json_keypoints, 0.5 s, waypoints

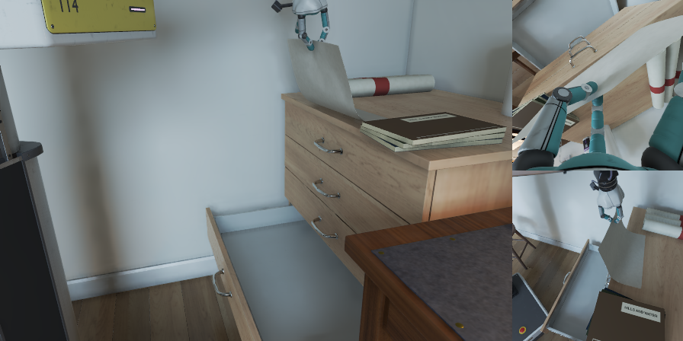R 380 692 1049, 10 27 -96, 53 80 28, 71, tips 0 -9 147, 97 56 127, -8 5 147. Camera 462 -471 1100, -20 91 -35, 98 21 -2
{"arm": {"points": [367.8, 659.0, 1163.7, 356.1, 655.1, 1035.9, 404.5, 728.1, 1061.9], "thumb": [0.0, -8.8, 146.7], "index": [97.5, 56.5, 126.7], "middle": [-8.3, 4.7, 146.9]}}

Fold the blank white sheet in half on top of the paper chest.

{"arm": {"points": [362.8, 656.4, 1160.8, 336.9, 645.3, 1035.9, 386.5, 717.6, 1050.9], "thumb": [0.0, -7.7, 147.0], "middle": [-6.0, 3.6, 145.7]}}
